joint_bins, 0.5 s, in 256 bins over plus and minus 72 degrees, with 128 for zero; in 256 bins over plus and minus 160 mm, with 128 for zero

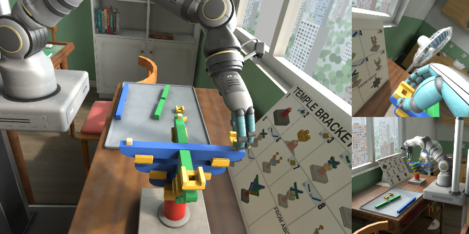R joints 6 45 -34 67 -9 47 74, 560 -332 249, 21 -3 -98, -1 -100 3, 28, tips 13 18 104, 21 58 106, 5 59 105. Torso joints 589. Base. Camera 398 -684 493, 11 85 -51, 99 -7 10

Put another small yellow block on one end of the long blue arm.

128 129 128 128 128 128 128 40 128 127 128 128 128 128 128 129 128 128 128 128 128
